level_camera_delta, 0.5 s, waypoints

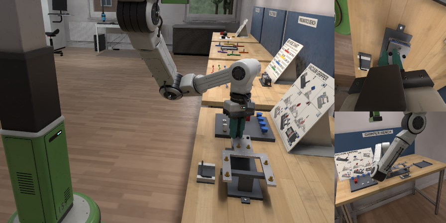R 249 435 924, 0 100 0, 95 0 30, 16. Base. Camera 528, 1 36 93, 100 -2 0

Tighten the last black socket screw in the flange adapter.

R500500500500494500484 B500500500
